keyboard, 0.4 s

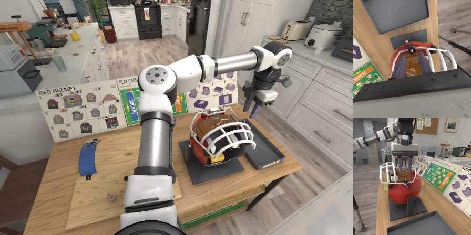R 290 391 450, -1 100 0, 27 0 -96, 33. Base. Head -25 43. Camera 701, 0 68 73, 100 0 0

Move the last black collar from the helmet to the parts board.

> f42 x33
